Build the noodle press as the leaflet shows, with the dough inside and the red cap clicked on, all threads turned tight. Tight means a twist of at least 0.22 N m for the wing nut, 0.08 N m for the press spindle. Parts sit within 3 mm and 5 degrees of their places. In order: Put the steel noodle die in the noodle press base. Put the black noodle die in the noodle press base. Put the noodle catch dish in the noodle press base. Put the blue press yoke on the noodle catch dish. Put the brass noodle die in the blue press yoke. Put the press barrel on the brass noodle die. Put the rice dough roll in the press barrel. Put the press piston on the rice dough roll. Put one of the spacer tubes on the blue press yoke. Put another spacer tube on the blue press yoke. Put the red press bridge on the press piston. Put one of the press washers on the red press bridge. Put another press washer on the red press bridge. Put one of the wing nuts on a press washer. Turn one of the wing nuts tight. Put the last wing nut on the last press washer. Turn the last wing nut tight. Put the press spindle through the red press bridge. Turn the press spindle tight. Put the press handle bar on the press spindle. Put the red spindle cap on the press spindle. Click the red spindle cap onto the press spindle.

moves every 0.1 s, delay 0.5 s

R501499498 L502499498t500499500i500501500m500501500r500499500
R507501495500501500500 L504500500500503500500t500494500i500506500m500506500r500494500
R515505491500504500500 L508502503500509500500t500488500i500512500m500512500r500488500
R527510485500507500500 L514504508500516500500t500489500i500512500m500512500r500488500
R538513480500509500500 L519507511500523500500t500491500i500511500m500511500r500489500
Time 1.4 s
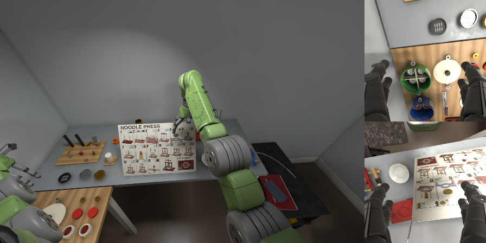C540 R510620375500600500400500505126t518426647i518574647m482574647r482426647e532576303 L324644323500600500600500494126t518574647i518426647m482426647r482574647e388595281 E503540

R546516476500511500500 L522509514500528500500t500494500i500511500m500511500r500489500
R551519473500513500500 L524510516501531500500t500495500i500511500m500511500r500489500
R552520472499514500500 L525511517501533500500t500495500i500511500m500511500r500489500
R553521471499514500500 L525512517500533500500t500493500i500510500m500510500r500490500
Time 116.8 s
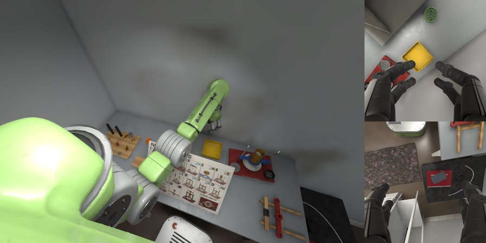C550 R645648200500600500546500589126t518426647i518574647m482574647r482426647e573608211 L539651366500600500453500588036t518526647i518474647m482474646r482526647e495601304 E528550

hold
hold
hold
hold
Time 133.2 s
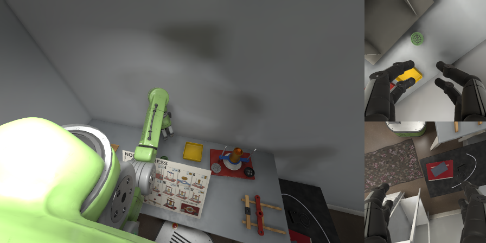C550 R646648201500600500546500589126t518426647i518574647m482574647r482426647e573607212 L474656359501600500444501583039t518527646i518472646m482473646r482527646e466612285 E528550

hold
hold
B501501501
L499500499 B504508510
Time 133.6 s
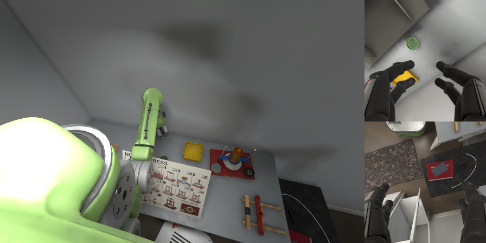C550 R646648201500600500546500589126t518426647i518574647m482574647r482426647e573607212 L470657360500600499442500582039t518527646i518472646m482473646r482527646e465612285 E528550

B511521526
B517535544
B522546556
B524551561
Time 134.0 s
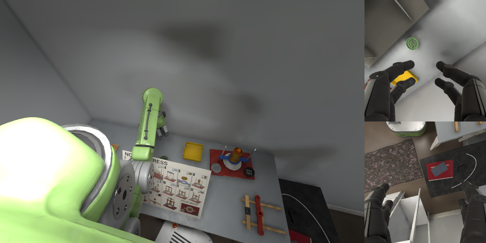C550 R646648201500600500546500589126t518426647i518574647m482574647r482426647e573607212 L470657360500600500442500582039t518527646i518472646m482473646r482527646e465613286 E528550

B524549559
B520541550
B513529535
B505513516
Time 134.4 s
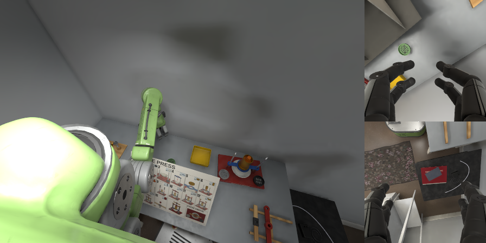C550 R644649202500600501546500589126t518426647i518574647m482574647r482426647e569607215 L468656361499600500442499582039t518527646i518472646m482473646r482527646e462613289 E528550

hold
hold
hold
hold
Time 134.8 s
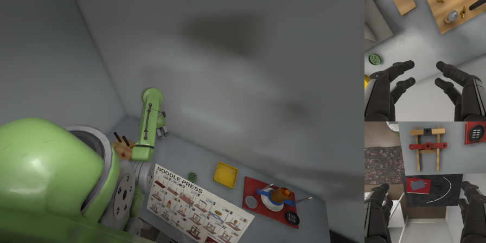C551 R646647198501600499546501589126t518426647i518574647m482574647r482426647e575607207 L471658358501600499442502582039t518527646i518472646m482473646r482527646e467612281 E528550

hold
hold
hold
hold
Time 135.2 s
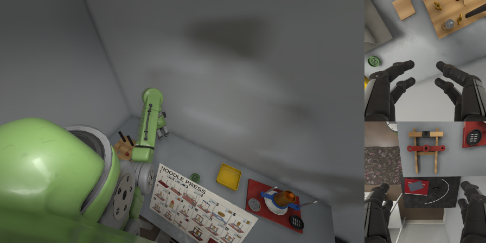C550 R645649201500600500546500589126t518426647i518574647m482574647r482426647e572607214 L470656361500600500443500582039t518527646i518472646m482473646r482527646e464613288 E528550

hold
hold
L491501503500499500500
L478504508500498500500
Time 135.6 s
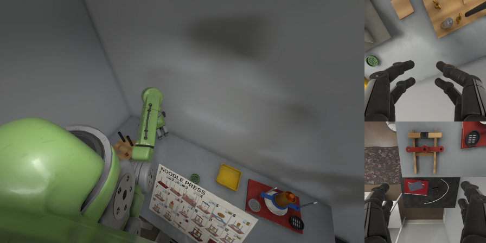C550 R646647200500600499546500589126t518426647i518574647m482574647r482426647e574607211 L470657359500600499442501582039t518527646i518472646m482473646r482527646e466613284 E528550

L464506512500497500500
L455507515500496500500
L448507517500495500500
L444507518501495500500
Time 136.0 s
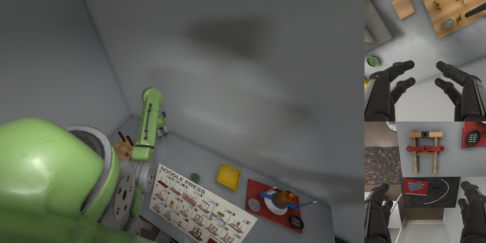C550 R646648201500600500546500589126t518426647i518574647m482574647r482426647e572607213 L469657361500600500442500582039t518527646i518472646m482473646r482527646e464613287 E528550

L443508518501494500500
L442509519501494501500
L442508519501494501500
L442508519501495501500
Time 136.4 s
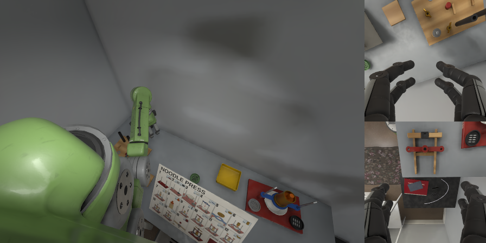C550 R646648201500600500546500589126t518426647i518574647m482574647r482426647e573607212 L452660366500600499438501578039t518527646i518472646m482473646r482527646e460614292 E528550

L442508519501495501500
L444509518501495501500
L455516514501495501500
L469524510
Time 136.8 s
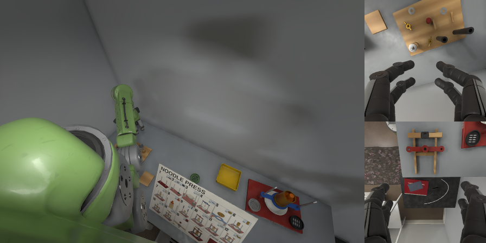C550 R646648201500600500546500589126t518426647i518574647m482574647r482426647e573607212 L429663374501600499431501573039t518527646i518472646m482473646r482527646e451613302 E528550

L484525505501498502500
L495520501
L501512499
hold
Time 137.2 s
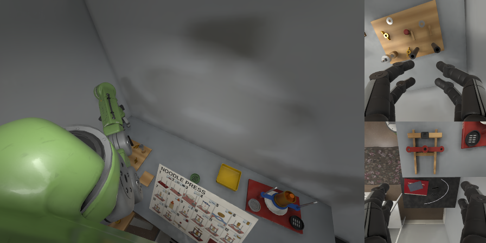C550 R646648200500600500546500589126t518426647i518574647m482574647r482426647e573607212 L407668382501600499426502568039t518527646i518472646m482473646r482527646e439609313 E528550

hold
hold
hold
hold
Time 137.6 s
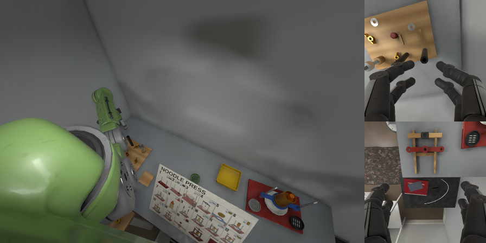C550 R646648200500600500546500589126t518426647i518574647m482574647r482426647e573607211 L402677383500600499425501566039t518527646i518472646m482473646r482527646e437611315 E528550

hold
L501500499
hold
L501499499
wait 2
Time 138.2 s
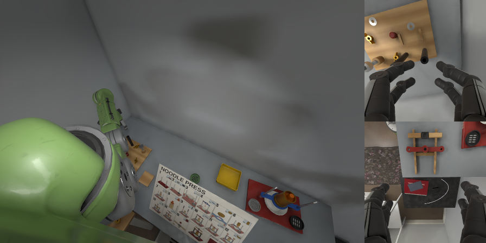C550 R646648200500600500546500589126t518426647i518574647m482574647r482426647e573607212 L403677383500600500425500566039t518527646i518472646m482473646r482527646e437611315 E528550

L500509497t500495500i500505500m500505500r500495500
L500518496501501499500t500490500i500510500m500511500r500490500
L501524497t500489500i500511500m500512500r500489500
L500524499t500490500i500511500m500511500r500489500
L500519499t500497499i500504499m500504499r500496499
